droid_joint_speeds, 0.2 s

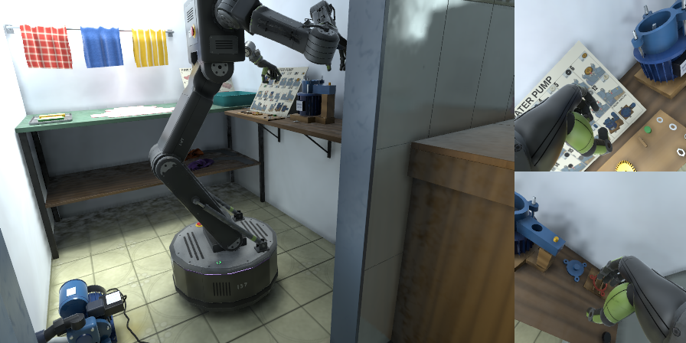R joints 52 46 -43 123 47 -93 46, 472 -183 1019, 0 0 -100, 99 14 0, 56, tips 15 11 124, 21 82 126, 4 83 126, -13 83 122, -28 85 109. L joints 39 86 -56 128 44 -46 53, 419 328 941, 10 -3 -100, -99 11 -10, 19, tips 16 -23 107, 17 -70 108, 6 -43 74, -10 -40 66, -21 -39 59. Torso joints 457. Base. Camera -329 -1296 1027, 35 88 -32, 93 -38 -3

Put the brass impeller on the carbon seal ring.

[0.00, 0.00, 0.00, -0.01, 0.00, 0.00, 0.00, 0.42, 0.000, 0.000, 0.000, 0.000, 0.000, 0.000, 0.000, 0.000, 0.000, 0.000, 0.000, 0.000, 0.000, 0.000, 0.000, -0.44, 0.38, -0.35, -0.22, -0.45, 0.70, 0.34, 0.82, 0.002, -0.014, -0.007, 0.004, 0.019, -0.005, 0.001, 0.000, -0.006, 0.000, 0.000, 0.000, 0.000, 0.000, 0.000, 0.000, 0.000, 0.000, 0.00]
